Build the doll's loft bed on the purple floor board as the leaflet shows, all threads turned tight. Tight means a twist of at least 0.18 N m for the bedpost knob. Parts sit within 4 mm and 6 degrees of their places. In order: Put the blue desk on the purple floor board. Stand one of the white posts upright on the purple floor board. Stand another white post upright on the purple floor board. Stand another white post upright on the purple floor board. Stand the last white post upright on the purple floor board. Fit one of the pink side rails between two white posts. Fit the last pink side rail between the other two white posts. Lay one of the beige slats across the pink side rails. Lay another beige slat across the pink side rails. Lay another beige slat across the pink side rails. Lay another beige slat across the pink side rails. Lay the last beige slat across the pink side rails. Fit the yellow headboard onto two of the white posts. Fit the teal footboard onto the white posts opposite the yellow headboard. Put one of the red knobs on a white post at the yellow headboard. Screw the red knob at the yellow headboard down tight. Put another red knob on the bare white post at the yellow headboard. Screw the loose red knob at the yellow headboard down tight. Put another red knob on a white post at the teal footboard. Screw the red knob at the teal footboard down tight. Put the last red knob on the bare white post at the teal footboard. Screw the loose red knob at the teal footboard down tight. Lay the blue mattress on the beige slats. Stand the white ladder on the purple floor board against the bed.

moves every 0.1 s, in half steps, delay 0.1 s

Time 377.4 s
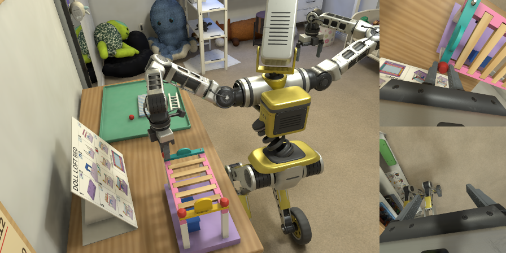C536 R642671623500600500597500523110e693628573 L463674454500600500530500404025e458622526

L498504501500616500500e523468500
L498504501500616500500e515480500
L500504500500616500500e506492498
L500504500500616500500e502498499
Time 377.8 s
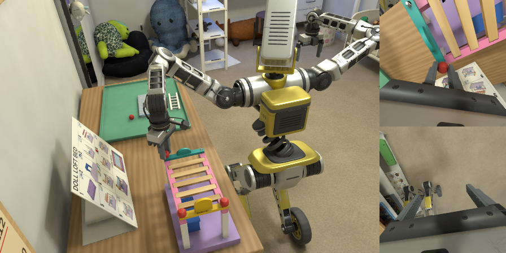C536 R642671623500600500597500523110e693628573 L463674454500600500446500416025e462615526

L498504501500616500500e504496499
L498504501502616499500e502498499
L500504500502616499500e498502499
L500504500500616500500e498502501
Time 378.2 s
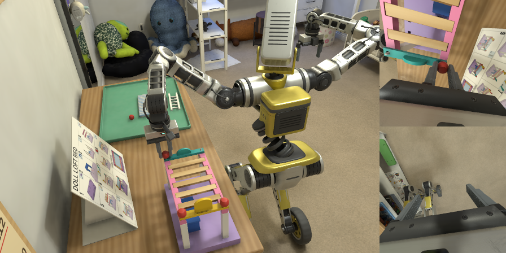C536 R642671623500600500597500523110e693628573 L463674454500600500401500487025e463614526

L500504500500616500500e502498499
L500504500502616499500e502498499
L500502500502618499500e499502498
L500502500500616500500e498504501
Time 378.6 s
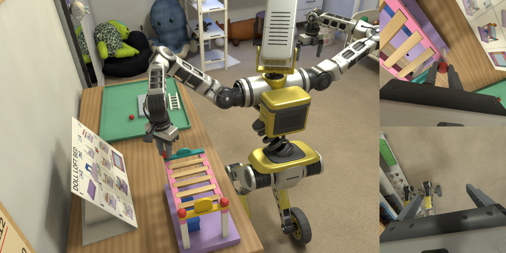C536 R642671623500600500597500523110e693628573 L463674454500600500427500568025e463614526

L500502500500616500500e502498499
L500502500500616500500e501496498
L500502500500616500500e498500499
L500502500500614500500e498504499
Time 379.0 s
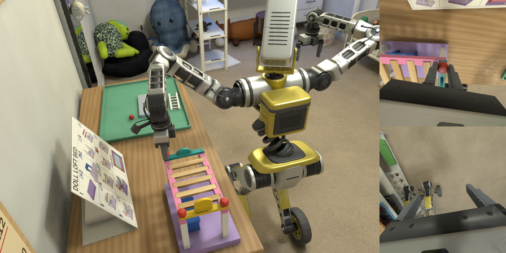C536 R642671623500600500597500523110e693628573 L463674454500600500506500600025e463614526

L500502500502614499500e508492498
L500502500502614499500
L500502500500608500500
L500502500500566500500
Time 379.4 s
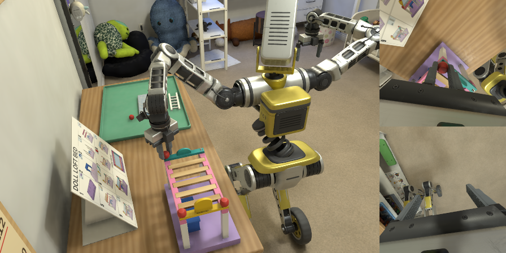C536 R642671623500600500597500523110e693628573 L463674454500600500580500561025e466611525

L498502501500522500500
hold
L500502500500500500500
hold
L500502500500492500510
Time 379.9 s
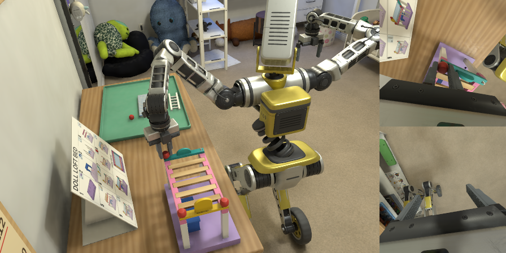C536 R642671623500600500597500523110e693628573 L463674454500600500590500544025e469608525

L500502500500450500509e478524502
L500502500500408500500
L500500500500390500500
L499498498500386500500
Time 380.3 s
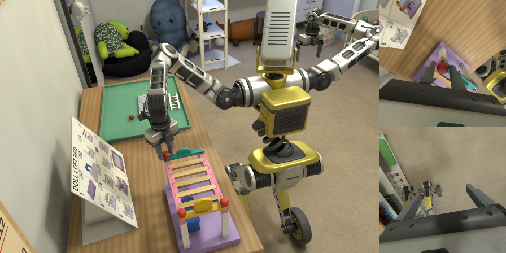C536 R642671623500600500597500523110e693628573 L463674454500600500576500565034e465612526

L499500498500386500500e466546499
L500500500500386500500
L500500500500386500500
L500500500500388500500
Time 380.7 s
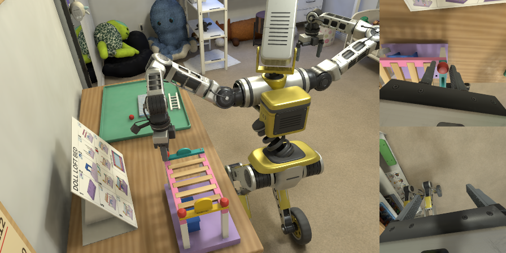C536 R642671623500600500597500523110e693628573 L463674454500600500500500600034e458622526

L500500500500388500500
L500500500500386500500e479540494
L500500500500386500500
L500502500500388500500
